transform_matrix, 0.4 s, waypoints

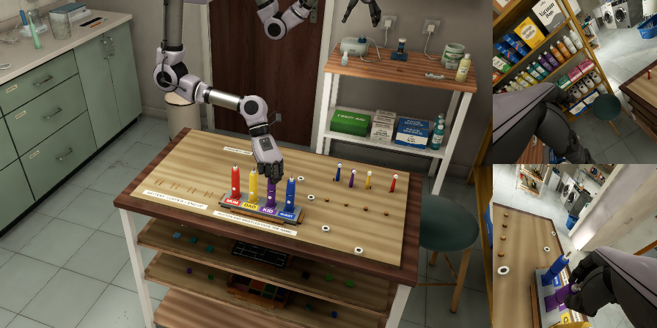R 390 -379 152, 1 0 -100, 70 -71 1, 19, tips 15 28 124, 22 63 126, 5 62 125, -11 40 65, -27 37 59. L 520 278 461, 0 0 -100, -100 0 0, 96, tips 15 12 123, 26 -105 124, 5 -106 125, -16 -106 122, -40 -102 103. Base. Camera 679 -1402 953, -28 77 -58, 94 35 0
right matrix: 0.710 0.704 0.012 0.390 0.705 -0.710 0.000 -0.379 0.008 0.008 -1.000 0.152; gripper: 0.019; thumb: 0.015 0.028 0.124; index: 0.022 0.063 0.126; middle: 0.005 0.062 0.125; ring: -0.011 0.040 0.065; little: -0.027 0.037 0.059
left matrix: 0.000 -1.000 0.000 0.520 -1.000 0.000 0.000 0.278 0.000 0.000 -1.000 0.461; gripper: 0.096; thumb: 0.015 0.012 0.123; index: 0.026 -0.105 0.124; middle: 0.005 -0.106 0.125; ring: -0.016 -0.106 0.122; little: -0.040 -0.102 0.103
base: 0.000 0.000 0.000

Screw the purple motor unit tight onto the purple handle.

right matrix: 0.992 0.124 0.009 0.390 0.124 -0.992 -0.001 -0.380 0.008 0.003 -1.000 0.149; gripper: 0.004; thumb: 0.017 0.041 0.121; index: 0.022 0.058 0.124; middle: 0.005 0.058 0.123; ring: -0.011 0.040 0.061; little: -0.027 0.037 0.055
